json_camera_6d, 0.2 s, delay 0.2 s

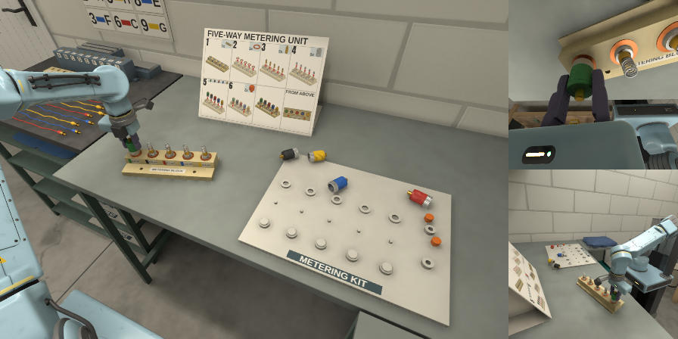R -349 -72 843, 6 70 71, 96 14 -22, 28. Base. Camera 599, -5 -71 -70
{"arm": {"position": [-0.349, -0.072, 0.843], "rotation": [0.257, -0.697, 0.669, 0.965, 0.144, -0.220], "gripper": 0.028}, "base": [0.000, 0.000, 0.000]}

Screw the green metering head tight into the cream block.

{"arm": {"position": [-0.347, -0.072, 0.843], "rotation": [0.257, -0.697, 0.669, 0.965, 0.145, -0.220], "gripper": 0.044}, "base": [0.000, 0.000, 0.000]}
